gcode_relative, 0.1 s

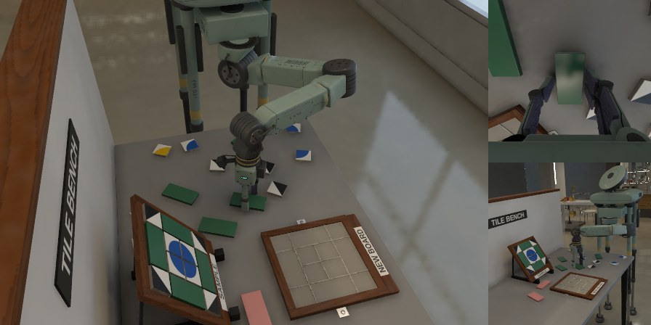R 656 -110 24, 0 0 -100, -86 51 0, 55. Base. Camera 1384 -358 885, -69 23 -69, 31 95 0

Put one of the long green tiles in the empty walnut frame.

G91 G1 X-0.1 Y-0.2 Z-0.3 A0.0 B0.0 C0.0 S41.3
